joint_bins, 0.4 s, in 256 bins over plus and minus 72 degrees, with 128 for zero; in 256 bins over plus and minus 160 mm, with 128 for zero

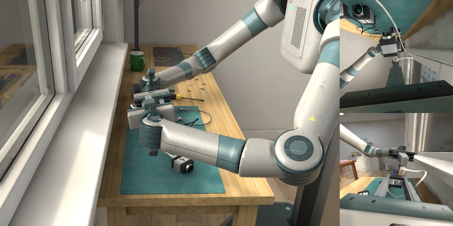R joints 42 20 -61 79 -49 47 -80, 584 126 111, -8 99 -8, 98 7 -16, 44. L joints 36 43 -45 88 139 -58 -77, 606 117 177, 5 -100 -7, 98 6 -17, 0. Torso joints 750. Base. Camera 606 1150 611, -6 -91 -42, -100 5 3

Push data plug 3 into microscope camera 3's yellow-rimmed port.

128 128 128 128 128 128 128 67 126 127 128 126 128 127 125 1 128 128 128 128
